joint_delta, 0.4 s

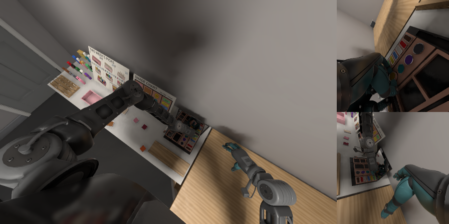R joints -17 43 -1 132 53 -68 -17, 379 -233 264, 0 1 -100, 70 71 1, 96, tips 15 -12 123, 21 106 124, 4 106 125, -13 107 122. L joints 62 16 -129 76 158 14 -114, 446 -2 10, 42 2 -91, -2 100 1, 12, tips 18 -28 106, 18 -65 108, 7 -45 62, -10 -43 55. Torso joints 718. Base. Head 35 69. Camera 206 32 896, 30 21 -93, 57 -82 0

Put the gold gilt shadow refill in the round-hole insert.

Rt500500500i500500500r500500500 L505493492487517468515488t500495498i501506498m500500501r500500501 B500500500
